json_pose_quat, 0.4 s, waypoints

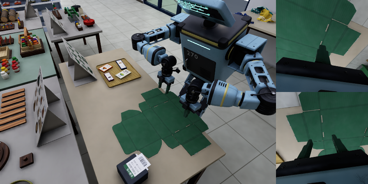R 399 -28 142, 8 0 -100, 4 100 0, 62. L 444 209 125, 8 0 -100, 5 100 0, 0. Base. Camera 1051 527 888, -45 -58 -68, -79 62 -1
{"right": {"position": [0.399, -0.028, 0.142], "rotation": [0.041, 0.021, 0.999, 0.000], "gripper": 0.062}, "left": {"position": [0.444, 0.209, 0.125], "rotation": [0.039, 0.024, 0.999, 0.001], "gripper": 0.000}, "base": [0.000, 0.000, 0.000]}

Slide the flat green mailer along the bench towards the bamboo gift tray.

{"right": {"position": [0.407, -0.015, 0.097], "rotation": [0.043, 0.030, 0.999, 0.002], "gripper": 0.000}, "left": {"position": [0.447, 0.200, 0.064], "rotation": [0.043, 0.033, 0.999, 0.000]}}
